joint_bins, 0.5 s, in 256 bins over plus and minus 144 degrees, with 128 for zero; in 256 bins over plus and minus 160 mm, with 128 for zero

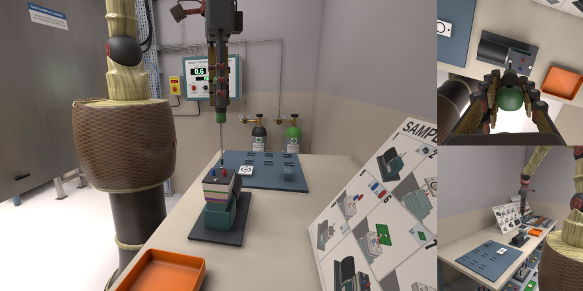R joints 48 10 33 87 0 50 -55, 414 -422 305, 0 1 -100, 12 -99 -1, 30. Torso joints 412. Camera 426 -908 336, -4 96 -28, 100 3 -3

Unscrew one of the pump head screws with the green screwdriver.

128 128 128 128 128 128 183 0 128
